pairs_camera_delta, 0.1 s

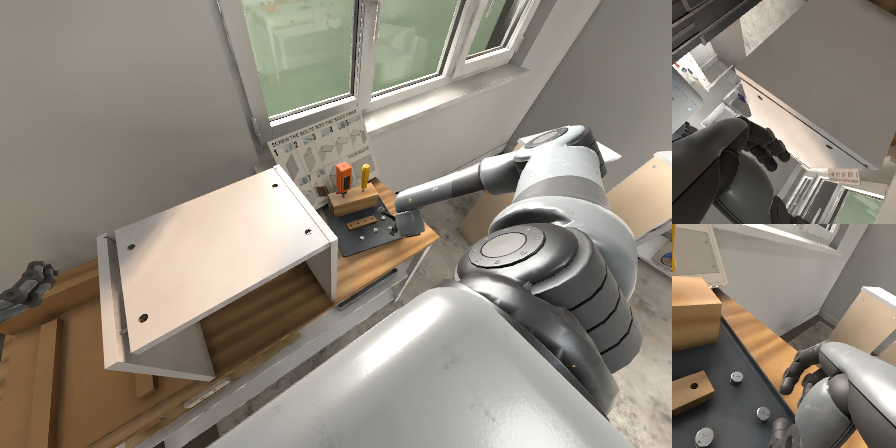R 228 12 896, -20 45 87, 63 -62 47, 13, tips 17 26 108, 26 67 109, 6 44 75, -13 40 67. L -471 61 342, 18 -74 64, -86 -44 -27, 64, tips 17 -7 124, 27 -87 125, 6 -87 124, -16 -87 121. Base. Head -33 54. Camera 1519, 0 -59 -80

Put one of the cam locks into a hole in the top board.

R: position x=+1 y=+0 z=+1 rotation rx=+0.1 ry=-1.0 rz=-1.4 grip=-1 thumb thumb_x=+0 thumb_y=+0 thumb_z=+0 index index_x=+0 index_y=+0 index_z=+0 middle middle_x=+0 middle_y=+0 middle_z=-1 ring ring_x=+0 ring_y=+0 ring_z=+0 | L: position x=+0 y=+0 z=+0 thumb thumb_x=+0 thumb_y=+0 thumb_z=+0 index index_x=+0 index_y=+0 index_z=+0 middle middle_x=+0 middle_y=+0 middle_z=+0 ring ring_x=+0 ring_y=+0 ring_z=+0 | base forward=+0 left=+0 turn_left=+0.0
